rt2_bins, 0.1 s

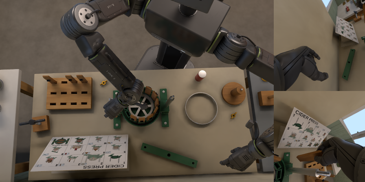R 491 -72 1050, -6 -22 -97, 97 -23 -1, 7, tips 14 33 103, 19 53 104, 3 51 102, -8 33 56, -18 33 50. L 432 400 1141, 10 -4 -99, -93 34 -11, 32, tips 13 -9 104, 13 -70 106, 5 -36 62, -9 -34 56, -18 -32 50. Base. Camera 550 77 2048, -18 -11 -98, -50 87 0

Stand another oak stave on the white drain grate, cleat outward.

0 122 134 116 128 128 121 255 128 128 128 128 128 128 128 128 128 128 128 128 128 128 128 128 128 128 128 128 128 153 128 128 128 128 128 128 128 128 128 128 128 128 128 128 128 128 128 128
